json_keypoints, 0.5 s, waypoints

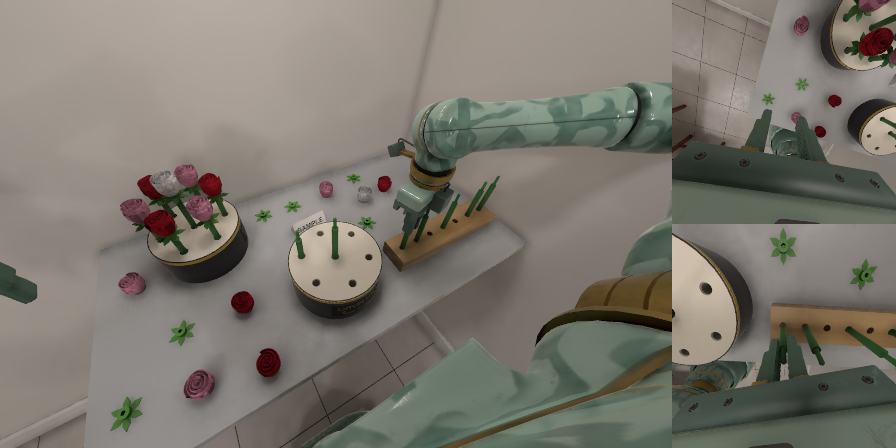R 378 -334 119, 1 1 -100, 29 -96 0, 11. L 410 210 274, 6 1 -100, 13 -99 0, 34. Base. Camera 160 -38 508, 57 -31 -76, -48 -88 0
{"right": {"points": [377.8, -334.4, 238.6, 374.1, -318.8, 118.7, 382.9, -348.3, 118.6]}, "left": {"points": [402.6, 208.1, 394.0, 413.6, 182.5, 274.2, 406.6, 236.5, 274.4]}, "base": [0.0, 0.0, 0.000]}

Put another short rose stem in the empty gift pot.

{"right": {"points": [375.7, -306.2, 311.5, 372.9, -291.2, 191.6, 380.9, -317.8, 191.3]}, "left": {"points": [402.7, 208.3, 394.0, 413.7, 182.6, 274.2, 406.7, 236.6, 274.3]}, "base": [0.2, -0.1, 0.000]}
